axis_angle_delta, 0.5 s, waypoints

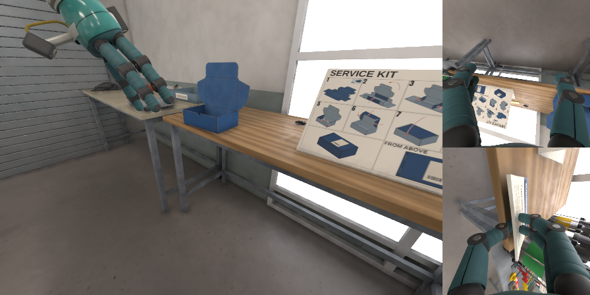R 277 -579 38, 52 -51 -69, 48 -49 73, 1, tips 0 -8 143, 12 10 145, -12 11 145. L 504 125 217, 7 -43 -90, 78 58 -22, 126, tips 0 75 145, 12 -73 146, -12 -73 146. Base. Head -1 26. Camera 200 -2 274, 90 -1 -44, -2 -100 0

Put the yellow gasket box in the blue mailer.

right position: 0.0 0.0 1.2; rotation: 0.56 0.81 -0.17 0.1; gripper: 0.0; thumb: 0.0 0.9 -0.4; index: 0.0 -0.9 -0.3; middle: 0.0 -0.9 -0.3
left position: 0.2 0.9 -0.3; rotation: 0.92 -0.01 -0.40 2.5; gripper: 12.0; thumb: 0.0 -0.5 0.0; index: 0.0 0.5 0.0; middle: 0.0 0.5 0.0
base: 0.0 0.0 0.0
